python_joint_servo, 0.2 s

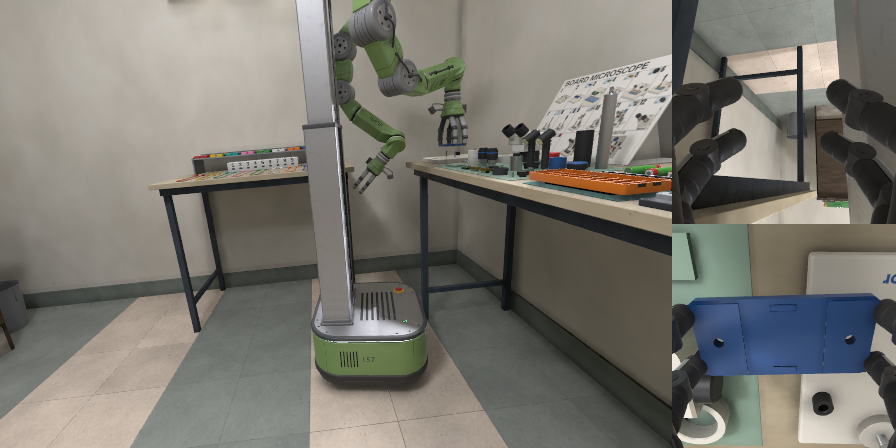R joints -44 -5 29 80 131 132 74, 360 72 903, 0 -2 -100, -20 98 -2, 106, tips 18 -61 148, 18 61 148, -18 61 148, -18 -61 148. L joints -9 -48 31 69 144 115 -125, -10 204 733, -67 7 -74, -11 -99 0, 49, tips 18 33 147, 18 -33 146, -18 -33 146, -18 33 146. Torso joints 836. Base. Camera 42 -1210 943, -12 96 -26, 99 10 -8
right.servo_j([-0.771, -0.090, 0.511, 1.393, 2.284, 2.311, 1.291])
right.gripper.move(0.106)
right.move_thumb(0.018, -0.061, 0.148)
right.move_index(0.018, 0.061, 0.148)
right.move_middle(-0.018, 0.061, 0.148)
right.move_ring(-0.018, -0.061, 0.148)
left.servo_j([-0.160, -0.835, 0.536, 1.201, 2.513, 2.003, -2.189])
left.gripper.move(0.049)
left.move_thumb(0.018, 0.033, 0.147)
left.move_index(0.018, -0.033, 0.146)
left.move_middle(-0.018, -0.033, 0.146)
left.move_ring(-0.018, 0.033, 0.146)
torso.move(0.836)
base.move(0.000, 0.000, 0.000)

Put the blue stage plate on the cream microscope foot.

right.servo_j([-0.845, 0.106, 0.424, 1.248, 2.338, 2.238, 1.431])
right.gripper.move(0.091)
right.move_thumb(0.018, -0.037, 0.148)
right.move_index(0.018, 0.023, 0.147)
right.move_middle(-0.018, 0.024, 0.147)
right.move_ring(-0.018, -0.023, 0.147)
left.servo_j([-0.159, -0.835, 0.536, 1.200, 2.513, 2.002, -2.189])
left.gripper.move(0.050)
left.move_index(0.018, -0.034, 0.147)
left.move_middle(-0.018, -0.034, 0.147)
left.move_ring(-0.018, 0.032, 0.147)
